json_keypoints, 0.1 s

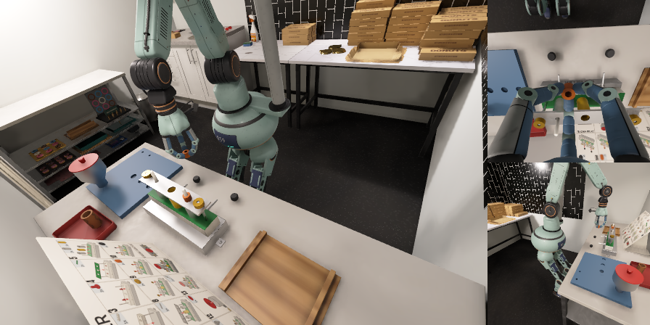R 340 134 990, 0 0 -100, 50 87 0, 16, tips 0 -16 146, 14 8 146, -13 8 146. Base. Camera 616 687 1397, -52 -56 -65, -62 77 -17
{"arm": {"points": [340.0, 133.2, 1110.4, 330.9, 118.2, 990.3, 348.7, 149.1, 990.4], "thumb": [0.0, -16.3, 146.0], "index": [13.6, 7.9, 145.8], "middle": [-13.4, 7.8, 145.7]}, "base": [0.0, 0.0, 0.000]}

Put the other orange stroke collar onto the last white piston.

{"arm": {"points": [384.5, 123.1, 1140.2, 377.7, 114.1, 1020.3, 390.1, 130.8, 1020.2], "thumb": [0.0, -5.9, 141.1], "index": [2.3, 0.6, 139.4], "middle": [-1.8, 0.0, 139.3]}, "base": [0.0, 0.1, 0.000]}
